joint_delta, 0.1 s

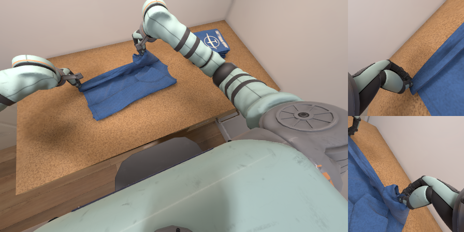R joints 57 30 -30 97 66 -100 60, 589 -83 908, 2 3 -100, 93 35 3, 0, tips 15 37 103, 18 47 106, 5 44 104. L joints 67 62 -67 105 66 -81 98, 564 225 843, -3 0 -100, -99 -14 3, 0, tips 15 -37 103, 18 -47 105, 6 -39 102. Torso joints 209. Base. Camera 137 -24 1303, 29 -19 -94, -38 -92 7

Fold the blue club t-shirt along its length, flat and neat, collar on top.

R481516500529531500467500t503531480i497474485m499490494 L498502498507504494505500t503469480i498525486m498506496 B500500500
